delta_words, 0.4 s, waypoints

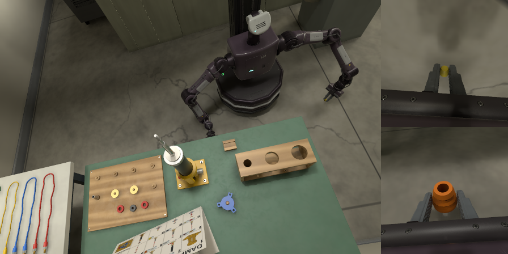R -162 1685 534, 14 45 -88, -99 0 -16, 43. L 734 1684 899, -36 91 -21, 52 0 -85, 15. Base. Camera 1745, -19 89 40, 98 21 0

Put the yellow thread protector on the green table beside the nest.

R up 100 close 10 L right 1 up 100 tipaway 0 close 15
